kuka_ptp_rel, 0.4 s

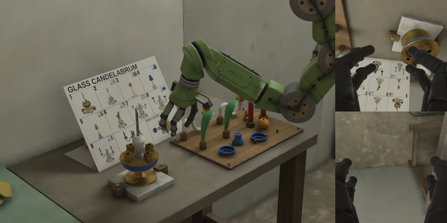R joints 36 -14 55 77 75 -164 -48, 390 -424 975, 0 0 -100, 6 100 0, 126, tips 18 -74 147, 18 74 147, -18 74 147, -18 -74 147. L joints 32 -26 46 100 52 -127 -63, 418 371 969, 32 6 -94, -19 98 0, 55, tips 18 36 147, 18 -35 146, -18 -36 147, -18 35 147. Torso joints 796. Base. Camera -709 1431 1692, 68 -62 -40, -68 -73 -3

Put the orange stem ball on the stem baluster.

R: PTP_REL {A1 -0.05, A2 0.16, A3 -0.12, A4 -0.08, A5 -0.06, A6 0.05, A7 0.00}
L: PTP_REL {A1 -18.71, A2 -7.20, A3 1.28, A4 3.32, A5 -8.03, A6 2.31, A7 16.06}
